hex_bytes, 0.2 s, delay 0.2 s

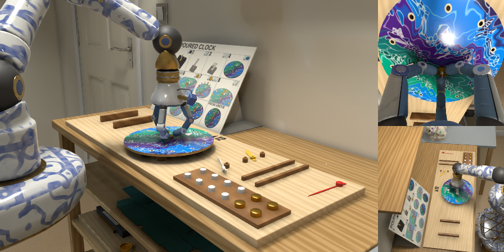R -55 306 960, 0 100 0, -98 0 -22, 19, tips 0 -17 132, 16 9 133, -15 9 132. Base. Camera 355, 0 28 96, 100 1 0

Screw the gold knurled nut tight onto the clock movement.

7FC80A801809810285CB58007E68018258198007EC80A802800800800
